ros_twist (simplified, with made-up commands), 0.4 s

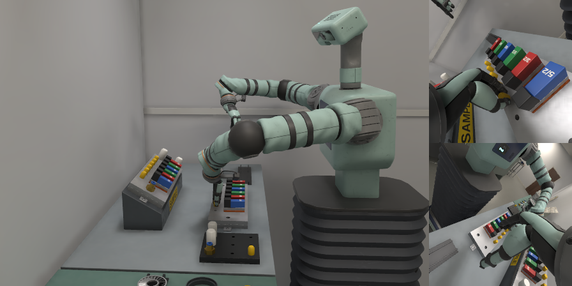R 375 -301 218, 0 0 -100, -28 96 0, 80, tips 13 -7 104, 18 86 105, 4 86 105. L 428 -6 41, 3 -1 -100, 1 100 -1, 8, tips 13 -27 104, 18 -48 105, 3 -48 105. Base. Camera 344 1320 549, 7 -97 -22, -100 -7 0

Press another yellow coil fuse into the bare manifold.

right_twist: {linear: {x: 0.002, y: -0.001, z: -0.001}, angular: {x: 0.00, y: 0.00, z: 0.00}}
right_gripper: {position: 0.080}
right_thumb: {thumb_x: 0.000, thumb_y: 0.000, thumb_z: 0.000}
right_index: {index_x: 0.000, index_y: 0.000, index_z: 0.000}
right_middle: {middle_x: 0.000, middle_y: 0.000, middle_z: 0.000}
left_twist: {linear: {x: 0.000, y: 0.000, z: 0.023}, angular: {x: 0.00, y: 0.00, z: 0.00}}
left_gripper: {position: 0.000}
left_thumb: {thumb_x: -0.001, thumb_y: 0.003, thumb_z: 0.002}
left_index: {index_x: 0.000, index_y: 0.000, index_z: 0.000}
left_middle: {middle_x: 0.000, middle_y: 0.000, middle_z: 0.000}
cmd_vel: {linear: {x: 0.000, y: 0.000}, angular: {z: 0.000}}
